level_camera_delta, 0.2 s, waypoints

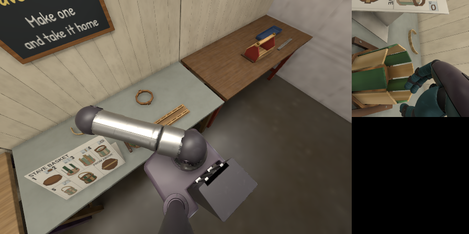R -235 869 357, -13 86 49, -99 -10 -8, 26, tips 14 27 124, 22 67 125, 6 67 126, -10 40 66, -22 39 59. Base. Camera 1033, 0 88 47, 100 0 0

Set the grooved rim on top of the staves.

R500493500500500500502t500499500i501501500m500501500r500500500l501500501 B500500500
